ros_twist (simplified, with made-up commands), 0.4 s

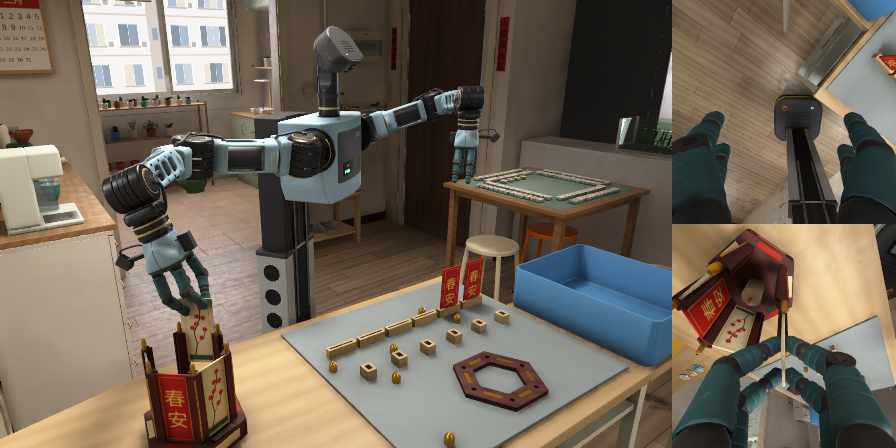R 89 -724 221, 36 11 -93, -30 95 -1, 0, tips 18 -7 130, 19 6 131, -19 6 130, -19 -7 130. L 430 129 291, 0 0 -100, 0 -100 0, 112, tips 19 66 131, 19 -66 131, -19 -66 131, -19 66 131. Base. Camera 606 -1351 620, -35 88 -32, 93 37 -1

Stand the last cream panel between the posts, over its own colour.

right_twist: {linear: {x: 0.001, y: 0.001, z: -0.117}, angular: {x: 0.00, y: 0.00, z: 0.00}}
right_gripper: {position: 0.000}
right_thumb: {thumb_x: 0.000, thumb_y: 0.000, thumb_z: 0.000}
right_index: {index_x: 0.000, index_y: 0.000, index_z: 0.000}
right_middle: {middle_x: 0.000, middle_y: 0.000, middle_z: 0.000}
right_ring: {ring_x: 0.000, ring_y: 0.000, ring_z: 0.000}
left_twist: {linear: {x: 0.000, y: 0.000, z: 0.000}, angular: {x: 0.00, y: 0.00, z: 0.00}}
left_gripper: {position: 0.112}
left_thumb: {thumb_x: 0.000, thumb_y: 0.000, thumb_z: 0.000}
left_index: {index_x: 0.000, index_y: 0.000, index_z: 0.000}
left_middle: {middle_x: 0.000, middle_y: 0.000, middle_z: 0.000}
left_ring: {ring_x: 0.000, ring_y: 0.000, ring_z: 0.000}
cmd_vel: {linear: {x: 0.000, y: 0.000}, angular: {z: 0.000}}
